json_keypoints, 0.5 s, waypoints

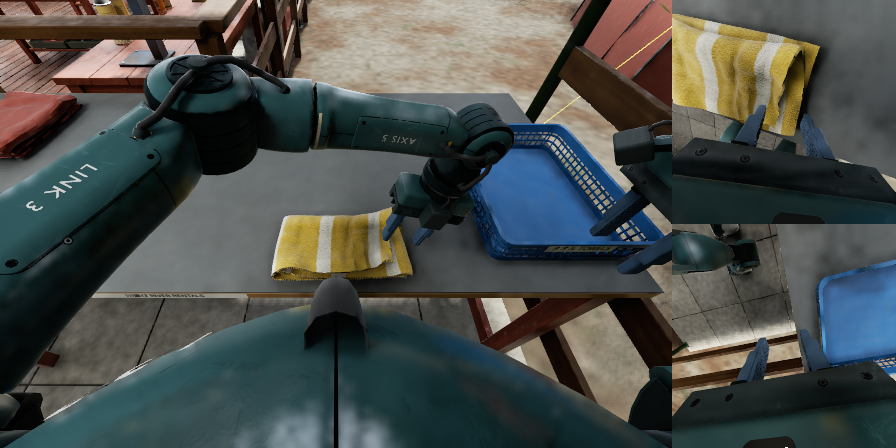R 291 -346 960, -1 0 -100, 100 1 -1, 45. L 391 -120 842, -1 25 -97, -1 -97 -25, 49. Base. Head 0 52. Camera 104 0 1242, 62 0 -79, 0 -100 0
{"right": {"points": [291.6, -346.0, 1080.1, 258.3, -346.6, 960.4, 323.0, -346.2, 959.9]}, "left": {"points": [392.7, -150.0, 958.3, 391.3, -153.6, 833.5, 391.7, -86.4, 850.8]}, "base": [0.0, 0.0, 0.000], "head": [0.000, 0.908]}

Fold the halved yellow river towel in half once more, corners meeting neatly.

{"right": {"points": [291.4, -346.0, 1080.0, 258.2, -346.6, 960.3, 322.8, -346.3, 959.8]}, "left": {"points": [392.8, -147.7, 972.7, 391.5, -158.1, 848.3, 391.8, -90.1, 861.9]}, "base": [0.1, 0.2, 0.000]}
